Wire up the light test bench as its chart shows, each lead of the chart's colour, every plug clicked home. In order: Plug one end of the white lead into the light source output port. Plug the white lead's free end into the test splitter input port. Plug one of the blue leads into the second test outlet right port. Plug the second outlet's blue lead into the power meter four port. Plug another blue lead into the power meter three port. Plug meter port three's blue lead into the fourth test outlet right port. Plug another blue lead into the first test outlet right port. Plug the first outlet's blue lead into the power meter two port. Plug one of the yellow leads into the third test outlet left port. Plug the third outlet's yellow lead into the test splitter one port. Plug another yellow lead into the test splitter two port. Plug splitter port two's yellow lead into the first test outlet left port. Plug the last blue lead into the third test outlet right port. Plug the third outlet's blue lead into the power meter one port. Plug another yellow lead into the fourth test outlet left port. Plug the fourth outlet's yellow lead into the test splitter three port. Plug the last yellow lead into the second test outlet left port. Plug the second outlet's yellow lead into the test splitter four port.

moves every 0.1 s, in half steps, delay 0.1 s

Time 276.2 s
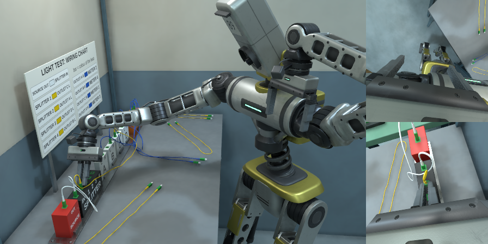C524 R408662495492582443401499513007e471626567 L564589451490600500450495586110e607556393

hold
hold
hold
hold
hold
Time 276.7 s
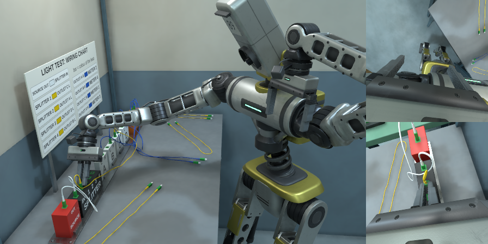C524 R408662495492582443401499513007e471626567 L564589451490600500450495586110e607556393

hold
hold
hold
hold
hold
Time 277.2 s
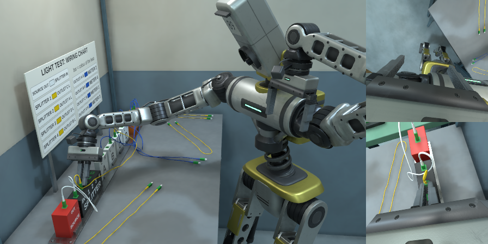C524 R408662495492582443401499513007e471626567 L564589451490600500450495586110e607556393

hold
hold
hold
hold
hold
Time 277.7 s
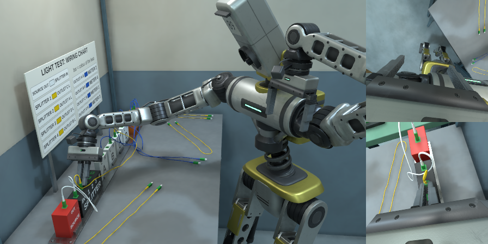C524 R408662495492582443401499513007e471626567 L564589451490600500450495586110e607556393

R500504500501500498523
hold
hold
hold
R499496502
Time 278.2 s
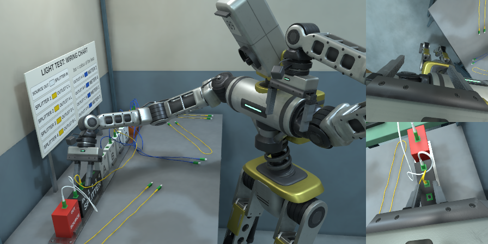C524 R408663495492582443401500513030e471626566 L564589451490600500450495586110e607556393

R500486509
R505468519504500500500
R514452532515500496500
R523448538528500490500
R533464534543504486500e481454489
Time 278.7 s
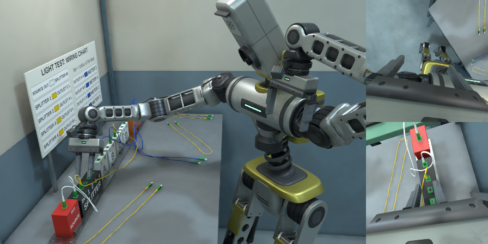C524 R410655500494586449401501513030e471624569 L564589452490600500450495586110e607556393

R540482528555510484500
R548494525558512482500
R552500525558514482500
R554502526558514482500e486470457
R555506524555514483500e486462461
